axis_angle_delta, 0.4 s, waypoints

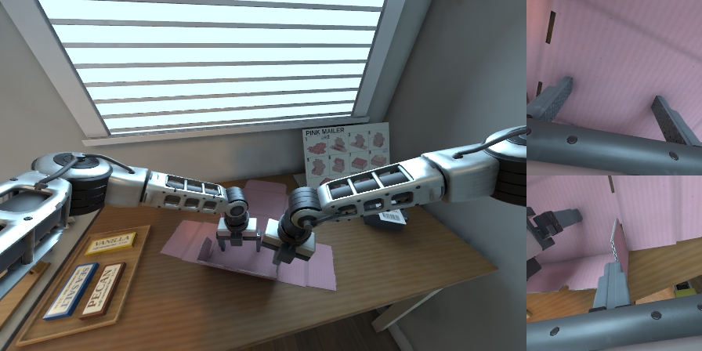R 365 -16 97, 4 21 -98, -16 -96 -21, 0. L 442 99 15, 1 0 -100, 4 -100 0, 103. Base. Camera 124 5 544, 80 5 -59, 6 -100 0

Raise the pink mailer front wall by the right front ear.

right position: 7.9 -1.4 -0.2; rotation: -0.91 0.42 -0.03 0.4
left position: -0.3 0.3 -1.4; rotation: 0.78 0.59 -0.21 0.9; gripper: 10.4
base: 0.0 0.0 0.0
